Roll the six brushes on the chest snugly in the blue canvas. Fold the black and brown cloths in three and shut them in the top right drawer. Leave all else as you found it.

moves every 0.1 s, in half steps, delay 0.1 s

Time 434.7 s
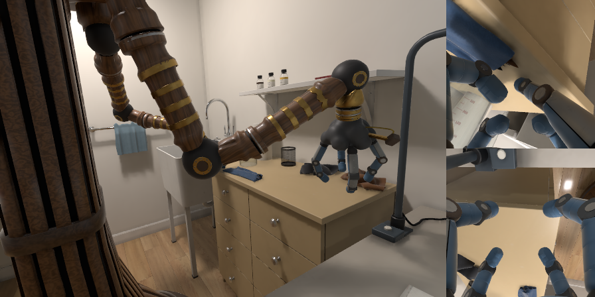C510 R587555408512597522405505530089t500446679i554500679m500554679r446500679e485531394 L495581560550582528429557459015t500500679i534500632m500465632r466500632e362496564

L490500493
L488500490e498498501
L489500488
L489500488
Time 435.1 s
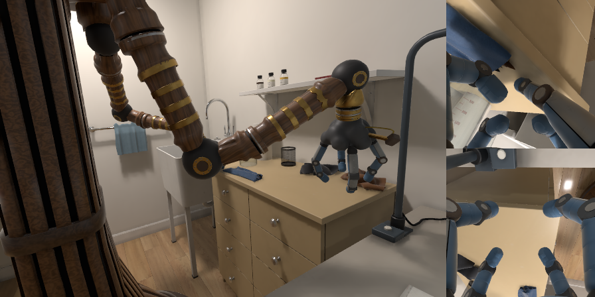C510 R587555408512597522405505530089t500446679i554500679m500554679r446500679e485531394 L493581559550582528429557459015t500500679i534500632m500465632r466500632e360496564

L491502489
L495500490
L498500491
L503500490
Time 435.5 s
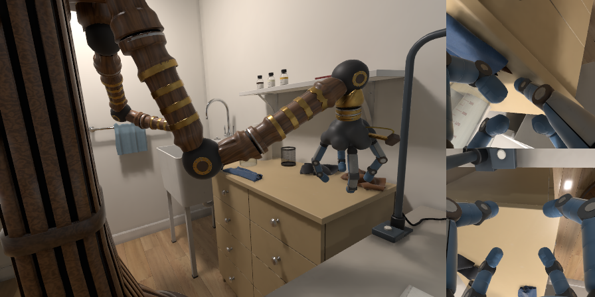C510 R587555408512597522405505530089t500446679i554500679m500554679r446500679e485531394 L492582557550582528429557459015t500500679i534500632m500465632r466500632e360496563

L506500487
L506498485
L506498485
L506498485
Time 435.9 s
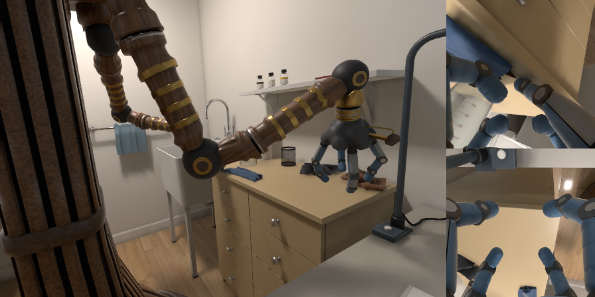C510 R587555408512597522405505530089t500446679i554500679m500554679r446500679e485531394 L493582554550582528429557459015t500500679i534500632m500465632r466500632e361498562

L506498485
L506498487
L505498489
L503498488
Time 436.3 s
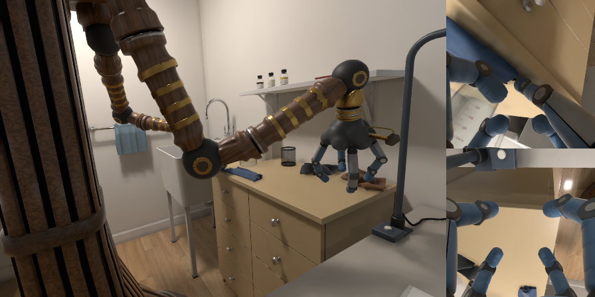C510 R587555408512597522405505530089t500446679i554500679m500554679r446500679e485531394 L495582552550582528429557459015t500500679i534500632m500465632r466500632e363499562

L503498490
L502498494
L501498496
hold
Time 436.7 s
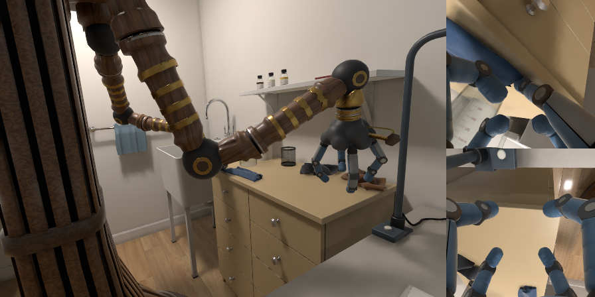C510 R587555408512597522405505530089t500446679i554500679m500554679r446500679e485531394 L495582551550582528429557459015t500500679i534500632m500465632r466500632e363500561

hold
hold
L495494503
L494492507
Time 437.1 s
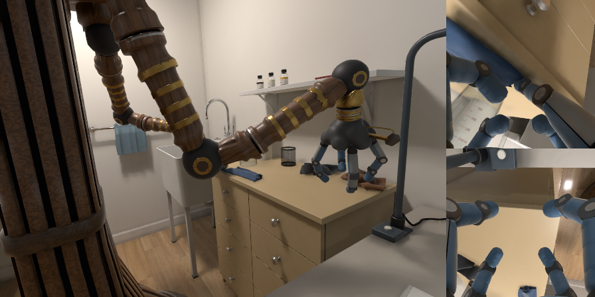C510 R587555408512597522405505530089t500446679i554500679m500554679r446500679e485531394 L495582551550582528429557459015t500500679i534500632m500465632r466500632e363500561

L491490508
L491488508
L494484505499500502500
L499480502496500505500
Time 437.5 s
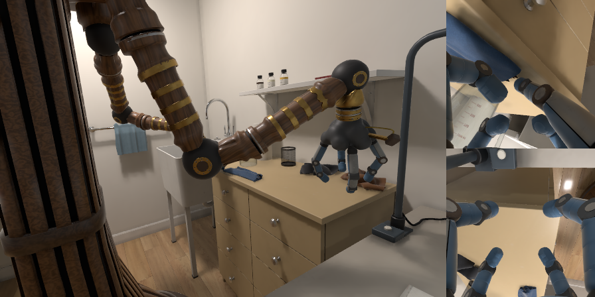C510 R587555408512597522405505530089t500446679i554500679m500554679r446500679e485531394 L494579553549582528429557459015t500500679i534500632m500465632r466500632e362498563

L502478499495500509500
L506474495495500511500
L509472490495500511500e536482525
L509470490493500510500
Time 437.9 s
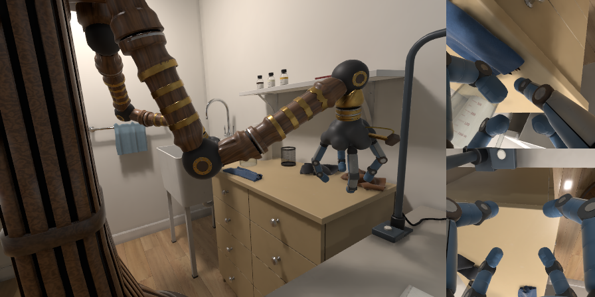C510 R587555408512597522405505530089t500446679i554500679m500554679r446500679e485531394 L495574552543587525425550457015t500500679i534500632m500465632r466500632e367494567

L509472490492500512500
L510474488494500513500
L512478489495500511500
L512480489495500511500
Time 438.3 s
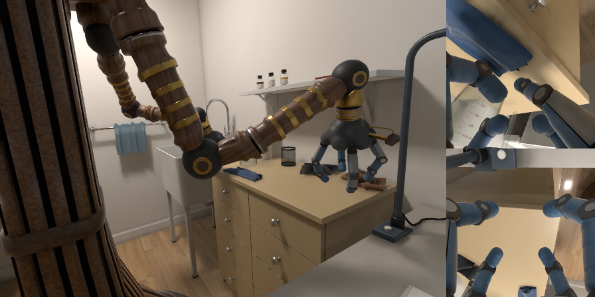C510 R587555408512597522405505530089t500446679i554500679m500554679r446500679e485531394 L496569550537591521421542455015t500500679i534500632m500465632r466500632e374491571

L512484487495500511500
L513486485495500511500
L513488483495500511500
L514488479495500511500
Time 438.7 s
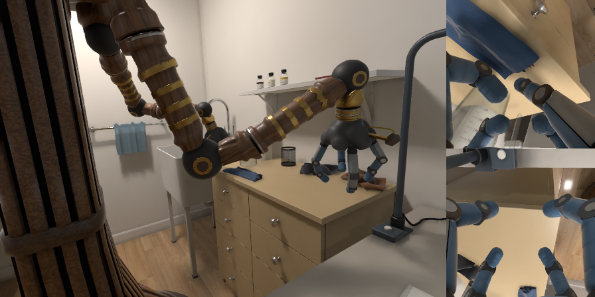C510 R587555408512597522405505530089t500446679i554500679m500554679r446500679e485531394 L500566547528595516418532453015t500500679i534500632m500465632r466500632e383490573

L516490475493500510500
L518490474493500508500
L520492475495500509500
L521492473495500509500
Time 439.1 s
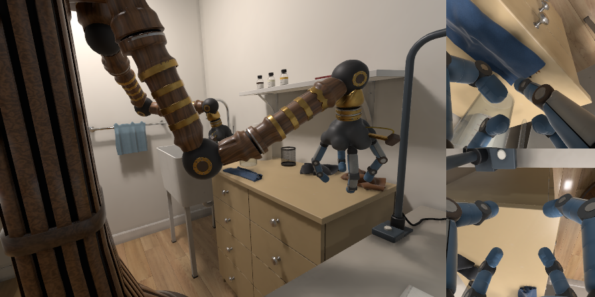C510 R587555408512597522405505530089t500446679i554500679m500554679r446500679e485531394 L503564542521597512416524452015t500500679i534500632m500465632r466500632e392491573

L521494473495500509500e552496499
L518496474495500509500
L515496477496500507500
L512496481496500505500
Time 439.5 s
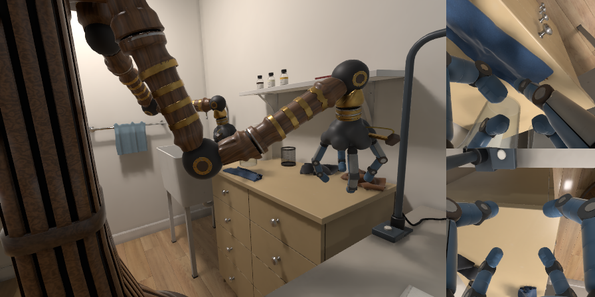C510 R587555408512597522405505530089t500446679i554500679m500554679r446500679e485531394 L507564536514599508414516451015t500500679i534500632m500465632r466500632e402491572

L509496484499500504500
L506498487499500504500
hold
hold
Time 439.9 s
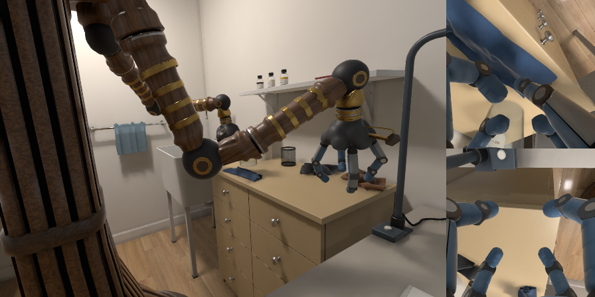C510 R587555408512597522405505530089t500446679i554500679m500554679r446500679e485531394 L509564534512599507414514451015t500500679i534500632m500465632r466500632e406491572

hold
Lt500505502i503500506m500499505r498500506
Lt500532510i521500530m500489525r480500530
Lt500571511i561500544m500460545r437500543
Lt500585502i598500523m500441540r407500526
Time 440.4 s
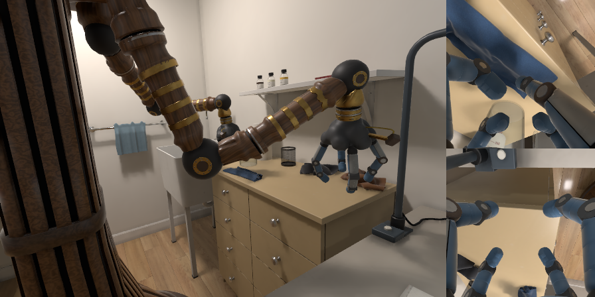C510 R587555408512597522405505530089t500446679i554500679m500554679r446500679e485531394 L509564534512599507414514451040t500520686i544499652m500460649r456500652e406491572

Lt500576490i581501501m500443521r412499497
Li548501485r448499482
Li517500489m500481498r480500487
Li510500493r494500495
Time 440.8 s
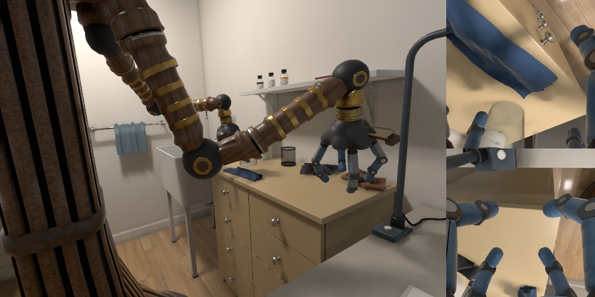C510 R587555408512597522405505530089t500446679i554500679m500554679r446500679e485531394 L509563534512599507414514451190t500607680i637500665m500398680r359500662e406491572

Lt500502499i508500494
Lt500498500m500501500
R498498501500498500500t500494500i506500500m500506500r494500500 Lt500488500m500507500
R496498505t500488500i512500500m500512500r488500500 L499500498t500487500m500512500r498500498
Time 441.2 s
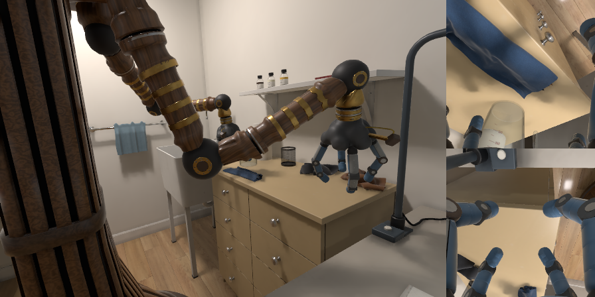C510 R587555409511597522405505529092t500444679i556500679m500555679r445500679e485531394 L509563534512599507414514451192t500606680i646500658m500394679r356500659e406491572

R495500509498496499500t500484500i516500500m500516500r484500500 L501500498t500490499m500511500
R494500513496496499500t500483500i518500500m500518500r482500500 Lt500494499m500511499
R494498515496496499500t500483500i518500500m500518500r482500500 L498500499t500495500m500511500
R493498517496494499500t500483500i518500500m500518500r481500500 L498500499t500495500m500512500
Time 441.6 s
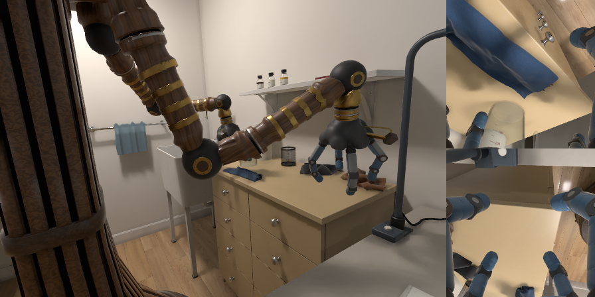C510 R587555411511597520404506527127t500426679i573500679m500573680r427500679e484531394 L509564534512599507414514451167t500594679i646500658m500408679r357500660e406491571

R492498519496494499500t500483499i518500499m500518499r482500499 L501500498499500502500t500494500m500513500
R492500521496494499500t500482499i518500499m500518499r482500499 L501500498t500492500m500512500
R491500524496492499500t500484500i519500500m500519500r482500500 Lt500492500m500512500
R488498526494492498500t500484500i517500500m500517500r483500500 L498502499t500492500m500512500
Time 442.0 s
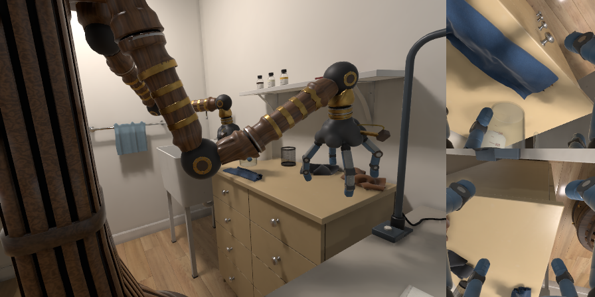C510 R585555415511598518403507522173t500403679i595500679m500595679r404500679e483532395 L510564534511599506414513451144t500586679i646500658m500423679r357500660e406491571

R488498528494490498500i511500500 L500502500498500501500t500492500m500512500
R489498532494490498500 L501502498t500492500m500512500
R489500532494490498500 L501502498499500502500t500491500m500512500
R489500532494490498500 Lt500492500m500512500
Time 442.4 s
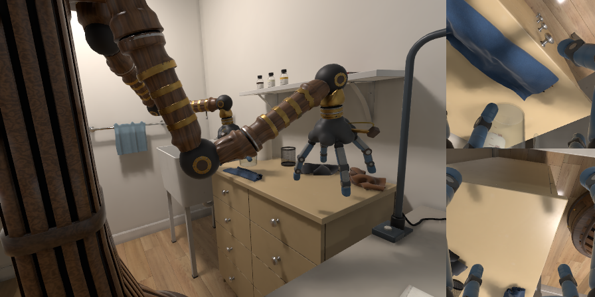C510 R583555422512598514402509515196t500391679i610500679m500610679r390500679e482532396 L510565534510599505414511450119t500576679i646500658m500437679r357500660e407491571

R486498533492488498500 L500502500499500502500t500489500m500512500
R486498533492488498500 Lt500488500m500512500
R486498533494490498500 L501502498t500488500m500505500
R486498533494490500500 L501502498499500502500t500488500m500505500
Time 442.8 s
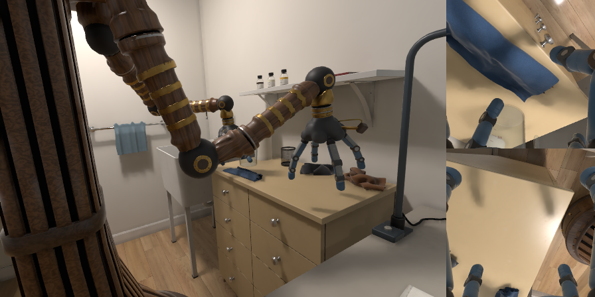C510 R580555430512599509401511506196t500390679i610500679m500610679r390500679e481532398 L510566534509600505414510450091t500562679i646500658m500451679r357500660e408491571

R486500533494488500500 Lt500488500m500504500
R486500533496488501500 L500502500499500502500m500501500
R486500533498490501500 Lt500497499i499500500m500507499r498500498
R487498531499490502500 L501502498t500497500i500500499m500501500r497500497
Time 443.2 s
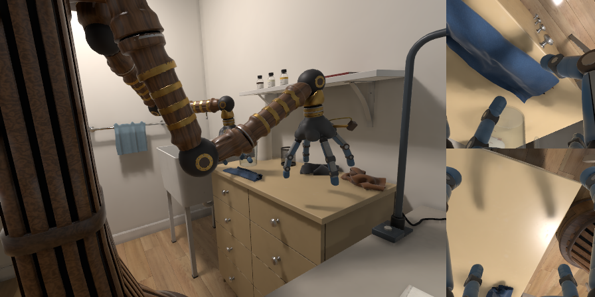C510 R577555438511599506401511496196t500390679i610500679m500610679r390500679e482531400 L510567534507600504414508450074t500549679i645500659m500455679r357500660e409491571

R487498531499488502500e503496520 L501502498498500501500i501500499m500502499
R486500533499488502500e497494532 Lt500494499i502500498m500505498r499500499
R486502533498490501500e492492541 L501500498499500502500t500498500i505500496m500499500r497500497
R486502533498490501500e492490541 L501502498t500499500r495500496
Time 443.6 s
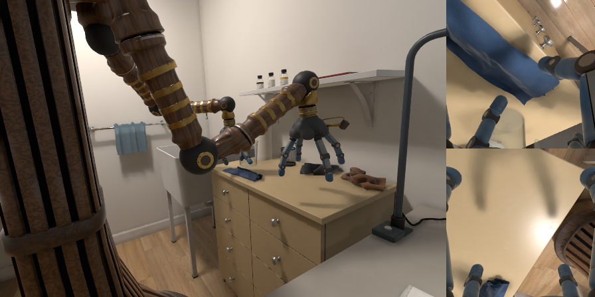C510 R574556445509599506401510488196t500390679i610500679m500610679r390500679e480530406 L510567534506600503413507450066t500545678i641500662m500459677r358500661e410491570

R487502531499490502500e493490538 L501502498499500502500
R487500531499490502500e497490532 L501502498m500498501r496500496
R485502531497488503500e498492529 L501502498r499500499
R485502531497488503500e498492527 L501502498499500502500
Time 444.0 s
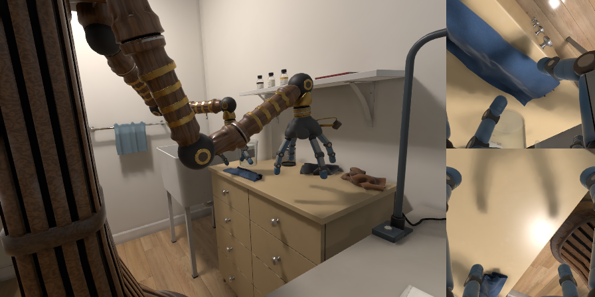C510 R571556452507600505402508480196t500390679i610500679m500610679r390500679e478529413 L511568534505600503413506450069t500545679i644500659m500456679r354500657e410492570

R486500533498490501500e499492525 Li502500498
R486502533498490501500e500492521 L501500498499500502500
R487504531499490502500e502494513 L501502498
R487504531499490502500e506494508 L501502498499500502500i503500497
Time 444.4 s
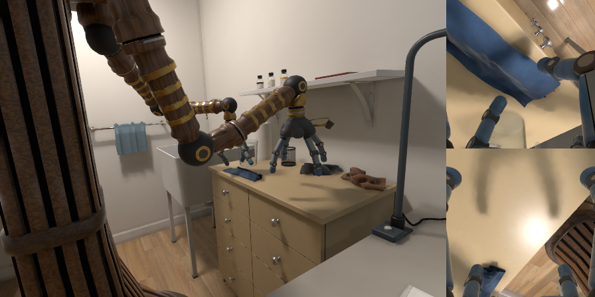C510 R568557460505600503404506472196t500390679i610500679m500610679r390500679e478527416 L511569534504600502413504450070t500545679i644500660m500455679r354500657e411492570

R487504531498488501500e508496507 L501502498
R485504531499488502500e508496507 L501502498
R485502529499490502500e508496507 L501502498499500502500
R487502530499490502500e508494509
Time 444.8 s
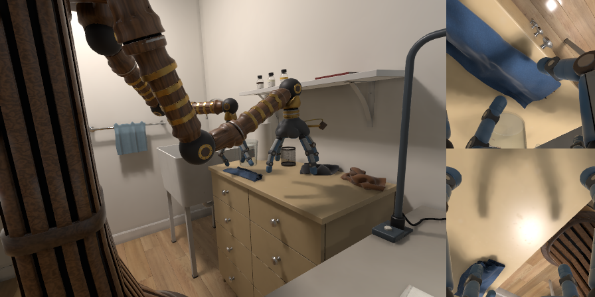C510 R565558467503600503407504464196t500390679i610500679m500610679r390500679e479527417 L511570534503600501413503450070t500545679i644500660m500455679r354500657e412492570

R488504528499490502500e508494509 L501500496
R486504525499492502500e508494507 L501502498499500502500
R487504521499492502500e509494505
R490502520500492500500e508494507 L499500498
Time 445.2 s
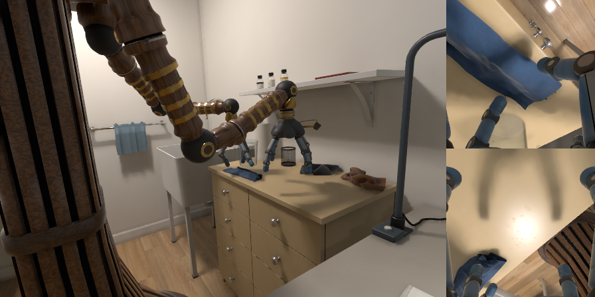C510 R562559474502600501410502457196t500390679i610500679m500610679r390500679e480526418 L512570534501600501413501450070t500545679i644500660m500455679r354500657e413491569

R491502518500494500500e508496507 L499500498
R491502518499494502500e508496507 L501500498498500501500
R492500514499494502500e508494507 L501500498
R493500510500496500500e507494506
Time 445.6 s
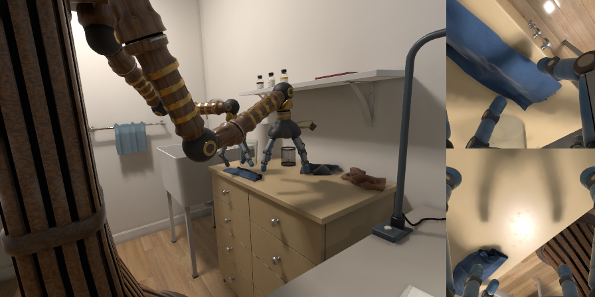C510 R560560479501600500412501452196t500390679i610500679m500610679r390500679e481525419 L512571534500600499413500450070t500545679i644500660m500455679r354500657e414492569

R493500508500496500500e507496506
R494500507e507496506
R497500503500498500500
L501500498
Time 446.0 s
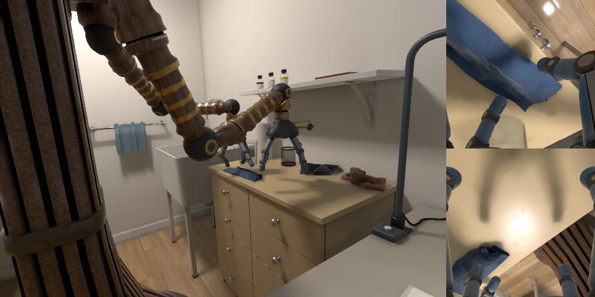C510 R559560480501600500413500451196t500390679i610500679m500610679r390500679e482525419 L512571534500600499413500450070t500545679i644500660m500455679r354500657e413492569

hold
R501498498502500501500
hold
R499498498
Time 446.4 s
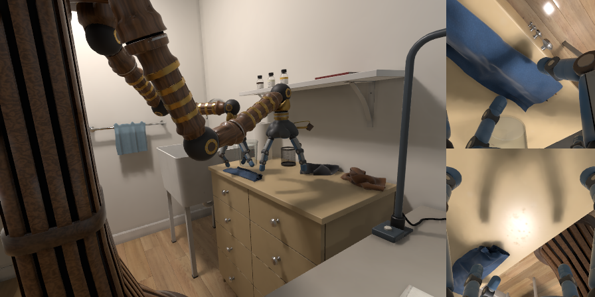C510 R559561481500600500413500450196t500390679i610500679m500610679r390500679e482525419 L512571534500600499413500450070t500545679i644500660m500455679r354500657e414492569

Rt500497499i502500499m500503499r497500499
Rt500489494i511500495m500511495r489500495
Rt500480486i521500488m500521488r479500488
Rt500477483i524500485m500524485r476500485
Rt500482486i519500487m500519487r481500487
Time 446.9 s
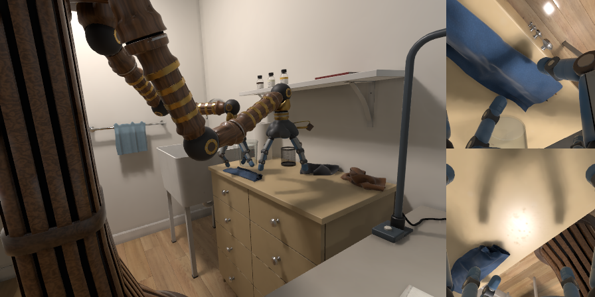C510 R559561481500600500413500450196t500375669i624500672m500624672r376500672e482525419 L512571534500600499413500450070t500545679i644500660m500455679r354500657e414492569

Rt500491492
Rt500498498i504500497
Rt500501500
Rt500501500
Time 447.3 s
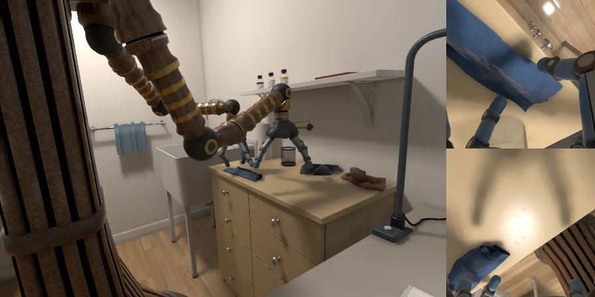C510 R559561481500600500413500450196t500364659i638500662m500638662r362500662e482525419 L512571534500600499413500450070t500545679i644500660m500455679r354500657e414492569

L499500498
L499504498
L499508498
L499512498
L499516498
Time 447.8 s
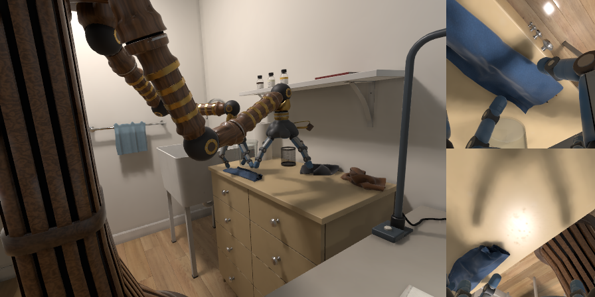C510 R559561481500600500413500450196t500364659i638500662m500638662r362500662e482525419 L512573534500600499413500450070t500545679i644500660m500455679r354500657e413493569

L499518498
L499518496e507500498
L499516496
L499514498
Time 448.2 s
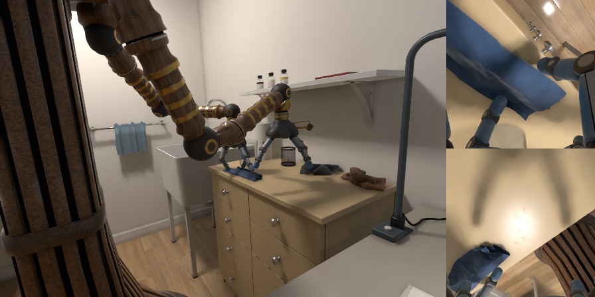C510 R559560481500600500413501450196t500364659i638500662m500638662r362500662e482525419 L512577534500600500413500450070t500545679i644500660m500455679r354500657e414493568

L499516498
L499512498
L499508498
L499504498
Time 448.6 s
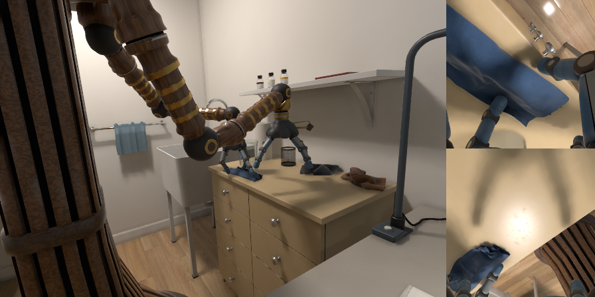C510 R559561481500600500413500450196t500364659i638500662m500638662r362500662e482525419 L512580534500600499413500450070t500545679i644500660m500455679r354500657e414494567

hold
hold
hold
L502498501t500497500i502500498m500504500
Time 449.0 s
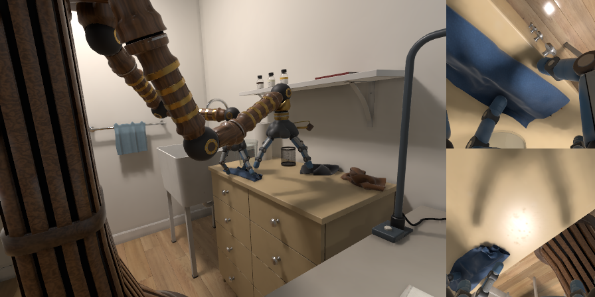C510 R559561481500600500413500450196t500364659i638500662m500638662r362500662e482525419 L512581534500600499413500450070t500545679i644500660m500455679r354500657e413495567

L504498501t500491500m500510500
L504498499t500488500m500512500
L504498499t500488500m500513500
L504498501t500488500m500513500
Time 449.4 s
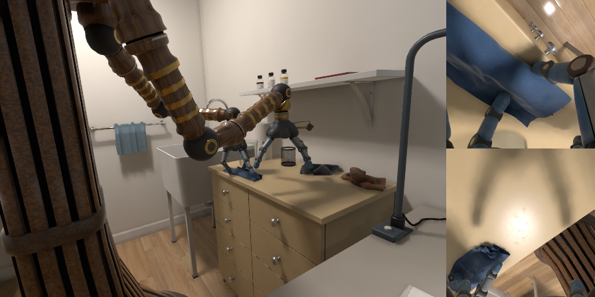C510 R559561481500600500413500450196t500364659i638500662m500638662r362500662e482525419 L513581535500600499413500450047t500533679i643500661m500467679r354500657e414494567

L504498501t500494500m500506499
L504498501t500496498i502500498m500507497r502500502
L504498499t500493497i498500501m500512495r507500506
L504498499t500491496i494500505m500514494
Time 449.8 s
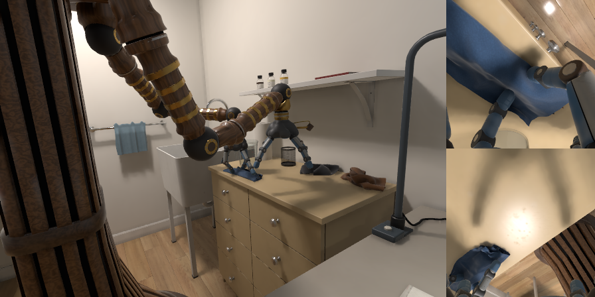C510 R559561481500600500413500450196t500364659i638500662m500638662r362500662e482525419 L514581535500600499413500450028t500525677i641500662m500477677r356500659e415494567

L504498501i493500506r508500506
L504500501i494500504m500505498r508500506
L504500501r508500506
L504502501t500497499i496500503m500504498r508500505
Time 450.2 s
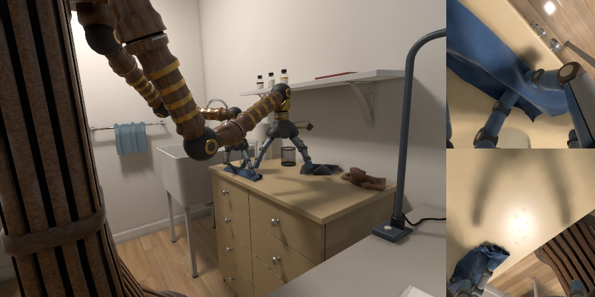C510 R559561481500600500413501450196t500364659i638500662m500638662r362500662e482525419 L515580536500600499413500450015t500519675i632500669m500484674r366500667e416494567

L504502501i493500504r508500505
L504502501r508500505
L504502501i497500502r508500505
L504502499i495500503m500503499r508500504
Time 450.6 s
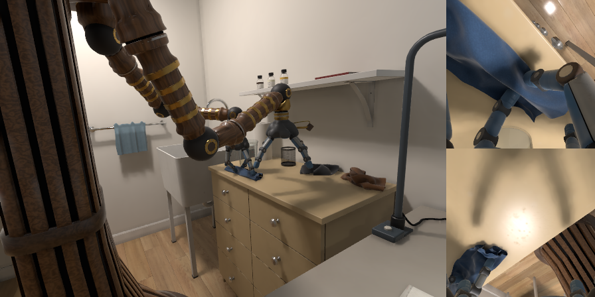C510 R559561481500600500413500450196t500364659i638500662m500638662r362500662e482525419 L516580537500600499413500450014t500519675i627500672m500485674r377500674e417494567

L504502499t500501501i497500501m500498501r503500501
Li502500498r498500499
Li503500498r494500496
Li503500498m500500501r494500496
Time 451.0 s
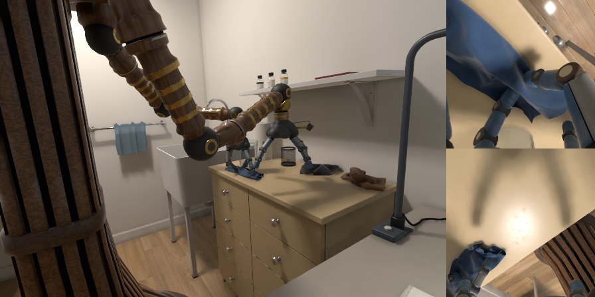C510 R559561481500600500413500450196t500364659i638500662m500638662r362500662e482525419 L517580537500600499413500450016t500519676i627500672m500483675r377500673e417494566

Lt500499500m500502499r497500498
Li498500501m500503499r500500501
Lt500498500i496500502m500504498r503500502
Li494500503r505500503
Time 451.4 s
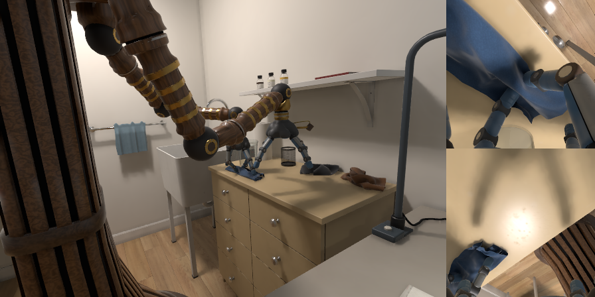C510 R559560481500600500413501450196t500364659i638500662m500638662r362500662e482525419 L517580537500600499413500450015t500518676i625500672m500484675r375500673e417494566

Lt500501501i498500501m500500501r502500501
Li502500499r497500498
Li505500498m500501500r495500497
Lt500500501i505500497r495500497
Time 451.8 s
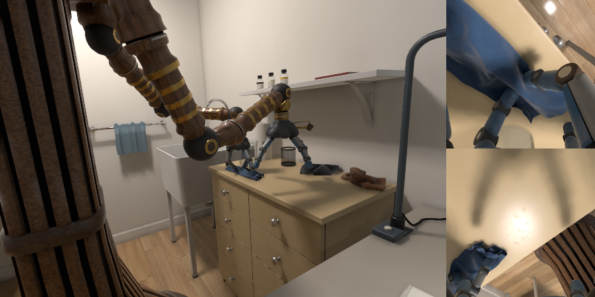C510 R559561481500600500413500450196t500364659i638500662m500638662r362500662e482525419 L517580537500600499413500450016t500519676i626500672m500483676r374500672e417494566

Lt500499500m500502499
Li501500499
hold
Li499500501r501500500
